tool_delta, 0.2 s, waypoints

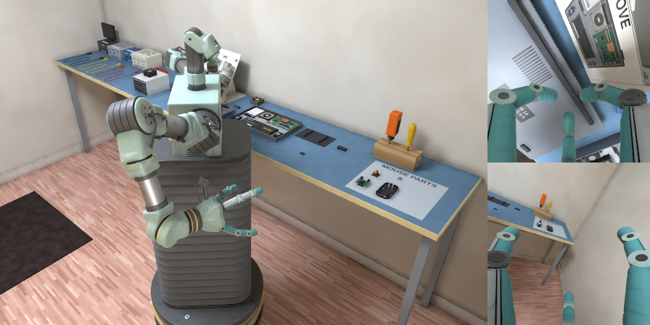R 4 688 874, 86 8 50, 50 4 -86, 142, tips 0 -82 147, 71 41 147, -71 41 147. L -175 897 2139, 1 100 8, 67 -6 74, 35, tips 0 25 133, 22 -13 133, -22 -13 132. Base. Camera 1788, 0 53 85, 100 1 0

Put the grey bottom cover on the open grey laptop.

R500500500500500500500 L522499503507495500499t500501500i500500500m500500500 B500500500
